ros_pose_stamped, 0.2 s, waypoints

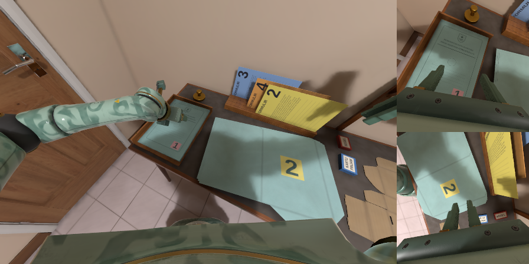R 377 -500 294, 13 23 -97, 87 -50 0, 19. L 533 75 158, 54 -21 -82, -34 -94 1, 81. Base. Head -3 54. Camera 151 -4 573, 58 -3 -81, -5 -100 0
right_pose: {position: {x: 0.3775, y: -0.5001, z: 0.2943}, orientation: {x: -0.858, y: -0.496, z: -0.115, w: 0.065}}
right_gripper: {position: 0.0189}
left_pose: {position: {x: 0.5328, y: 0.0748, z: 0.1580}, orientation: {x: 0.938, y: -0.164, z: 0.298, w: 0.059}}
left_gripper: {position: 0.0811}
base: {forward: 0.0000, left: 0.0000, turn_left: 0.000}
head: {pan: -0.051, tilt: 0.949}

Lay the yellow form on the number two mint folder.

right_pose: {position: {x: 0.3795, y: -0.5075, z: 0.2908}, orientation: {x: -0.860, y: -0.492, z: -0.121, w: 0.066}}
left_pose: {position: {x: 0.5328, y: 0.0747, z: 0.1581}, orientation: {x: 0.938, y: -0.164, z: 0.298, w: 0.059}}
base: {forward: 0.0000, left: -0.0001, turn_left: 0.000}
head: {pan: -0.054, tilt: 0.947}
